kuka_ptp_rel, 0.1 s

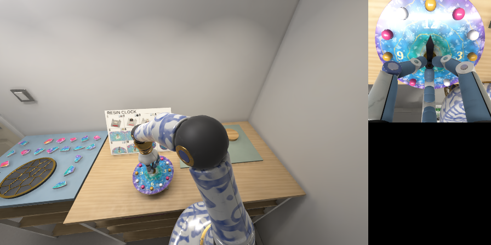R joints -40 20 0 108 0 52 160, 386 275 113, 0 0 -100, -50 -87 0, 12, tips 0 -14 146, 12 7 146, -13 7 147. Torso joints 530. Base. Camera 25 142 704, 77 -8 -64, -10 -99 0

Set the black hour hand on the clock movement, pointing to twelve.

PTP_REL {A1 -0.01, A2 0.29, A3 0.05, A4 0.09, A5 -0.03, A6 -0.38, A7 -0.18}
GRIP(0.0)
